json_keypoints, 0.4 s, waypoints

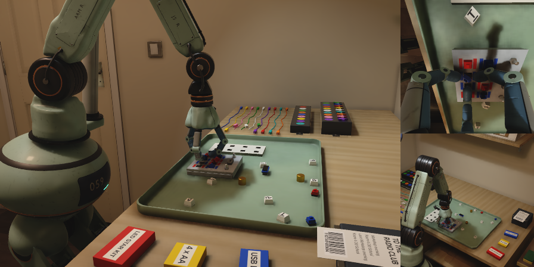R 356 80 30, 0 0 -100, 87 -49 0, 27, tips 0 -22 133, 18 11 133, -18 11 133. Base. Camera 644 -768 352, -32 91 -27, 95 32 -4
{"arm": {"points": [355.5, 80.5, 150.1, 335.2, 91.4, 30.1, 375.8, 68.4, 30.2], "thumb": [0.0, -21.5, 132.6], "index": [18.1, 10.7, 132.7], "middle": [-18.4, 10.9, 132.5]}, "base": [0.0, 0.0, 0.000]}

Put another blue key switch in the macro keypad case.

{"arm": {"points": [354.8, 80.9, 141.8, 334.3, 91.9, 21.7, 375.3, 68.7, 21.9], "thumb": [0.0, -21.5, 133.1], "index": [18.3, 11.0, 132.8], "middle": [-18.6, 11.2, 132.7]}, "base": [-0.1, 0.2, 0.000]}
